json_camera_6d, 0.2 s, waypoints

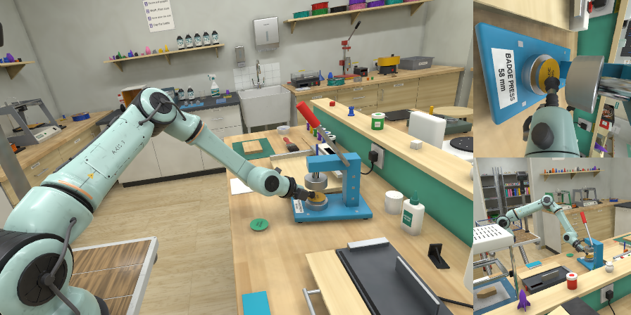R 251 125 885, 85 27 46, 38 -91 -16, 0. Camera 1423, -13 -91 -39
{"arm": {"position": [0.251, 0.125, 0.885], "rotation": [-0.373, -0.309, 0.875, 0.378, -0.912, -0.160], "gripper": 0.000}}

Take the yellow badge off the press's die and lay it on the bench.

{"arm": {"position": [0.250, 0.129, 0.886], "rotation": [-0.374, -0.314, 0.872, 0.443, -0.887, -0.129], "gripper": 0.000}}
